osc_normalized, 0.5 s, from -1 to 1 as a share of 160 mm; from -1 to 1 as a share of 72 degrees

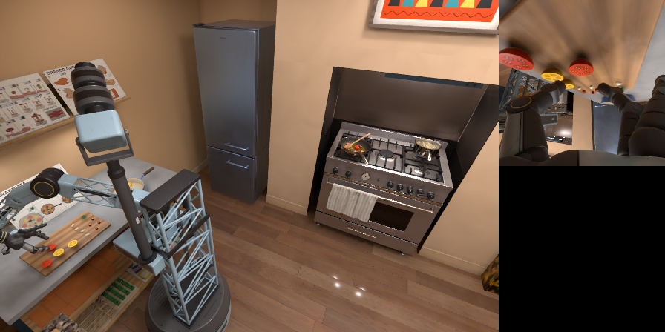R 614 392 86, -26 -62 -74, 91 -42 4, 60, tips 0 -43 176, 30 125 157, 0 40 178, -30 123 158. Base. Camera -881 619 1288, 41 -71 -57, -87 -50 0

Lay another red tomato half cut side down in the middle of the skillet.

[-0.007, -0.002, -0.236, 0.000, 0.000, 0.000, 0.21, 0.000, 0.000, 0.000, 0.000, 0.000, 0.000, 0.000, 0.000, 0.000, 0.000, 0.000, 0.000, 0.000, 0.000, 0.000]
